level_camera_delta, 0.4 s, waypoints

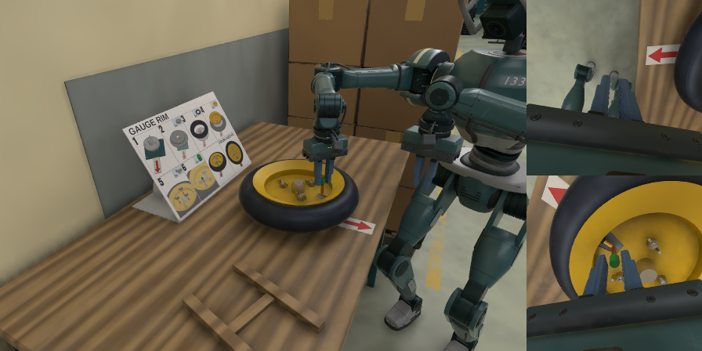R 153 462 817, -1 100 0, -93 -1 -37, 21. L 361 400 688, 0 100 1, -71 -1 71, 14. Base. Camera 584, -1 48 88, 100 2 0

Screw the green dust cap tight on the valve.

R500499500500432500500 L500500500
